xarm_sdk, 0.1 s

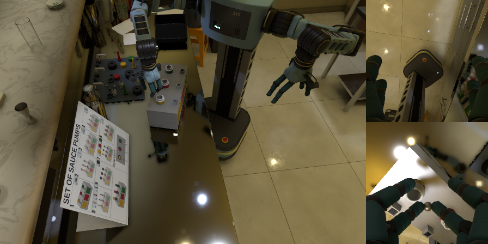R 559 -143 198, -1 0 -100, -39 -92 0, 41, tips 18 -22 131, 19 35 131, -19 14 131, -19 -12 130. L 422 380 337, 0 0 -100, 73 -69 0, 112, tips 19 66 131, 19 -66 131, -19 -66 131, -19 66 131. Base. Camera 1162 379 1000, -52 -31 -80, -51 86 0
right.set_servo_cartesian([558.7, -142.9, 197.9, 179.8, 0.5, -22.8])
right.set_gripper_position(309)
right.move_thumb(18.4, -22.3, 131.0)
right.move_index(18.6, 34.6, 131.0)
right.move_middle(-18.6, 13.6, 130.8)
right.move_ring(-18.6, -11.6, 130.4)
left.set_servo_cartesian([422.5, 380.3, 337.2, -179.8, 0.2, 46.5])
left.set_gripper_position(850)
left.move_thumb(18.6, 66.1, 131.0)
left.move_index(18.6, -66.1, 131.1)
left.move_middle(-18.6, -66.1, 131.1)
left.move_ring(-18.6, 66.1, 131.0)
base.move(0.0, 0.0, 0.0)

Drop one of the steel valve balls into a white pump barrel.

right.set_servo_cartesian([566.3, -121.3, 180.3, 180.0, 0.1, -23.3])
right.set_gripper_position(315)
right.move_thumb(18.3, -22.2, 131.0)
right.move_index(18.6, 34.9, 131.0)
right.move_middle(-18.6, 5.2, 127.4)
right.move_ring(-18.6, -2.2, 126.4)
left.set_servo_cartesian([422.5, 380.8, 336.9, -179.9, 0.3, 46.5])
base.move(0.0, -0.2, 0.0)
